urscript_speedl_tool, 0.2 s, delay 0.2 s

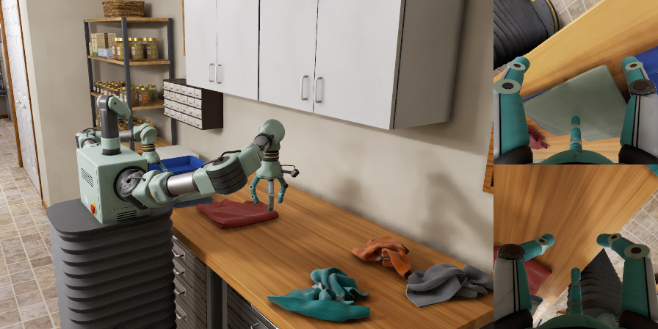R 79 555 1471, 0 100 0, -84 0 -55, 74, tips 0 -45 146, 39 22 146, -39 22 147. L -453 706 2147, 8 99 -12, -54 15 83, 142, tips 0 82 147, 71 -41 146, -71 -41 146. Base. Camera 765, 0 28 96, 100 -1 0

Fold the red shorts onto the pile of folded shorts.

speedl(in_tool([0.000, 0.000, 0.000, 0.00, 0.00, 0.00]), a=5) # right
rq_move(122) # right
set_thumb([0.000, 0.000, 0.000]) # right
set_index([0.000, 0.000, 0.000]) # right
set_middle([0.000, 0.000, 0.000]) # right
speedl(in_tool([-0.003, 0.004, 0.022, 0.00, 0.00, 0.00]), a=5) # left
rq_move(0) # left
set_thumb([0.000, 0.000, 0.000]) # left
set_index([0.000, 0.000, 0.000]) # left
set_middle([0.000, 0.000, 0.000]) # left
set_base([0.000, 0.000, 0.00])
